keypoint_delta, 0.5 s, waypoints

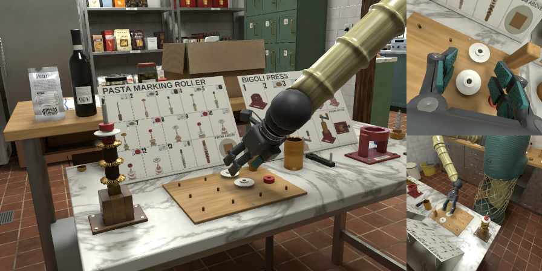R 92 309 837, -38 71 60, 84 0 54, 65. Camera 373, -1 27 96, 100 4 0

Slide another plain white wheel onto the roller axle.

R500532501
